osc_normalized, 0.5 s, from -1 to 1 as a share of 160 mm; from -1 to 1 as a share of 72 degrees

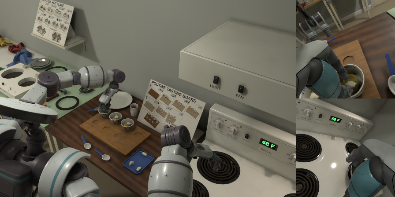R 341 -638 327, -1 0 -100, 63 -78 0, 119, tips 21 -14 152, 30 130 154, 6 130 155. L 803 115 80, 9 10 -99, 99 -10 7, 3, tips 21 -42 152, 24 -76 154, 9 -54 86. Camera -456 -780 1248, 74 34 -58, 41 -91 -1

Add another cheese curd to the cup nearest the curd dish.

[0.000, 0.000, 0.000, 0.000, 0.000, 0.000, -1.00, 0.000, 0.000, 0.000, 0.000, 0.000, 0.000, 0.000, 0.000, 0.000, -0.030, -0.049, 0.352, 0.000, -0.001, 0.028, 0.89, -0.001, 0.018, 0.006, 0.000, -0.011, 0.000, 0.001, 0.001, 0.034]
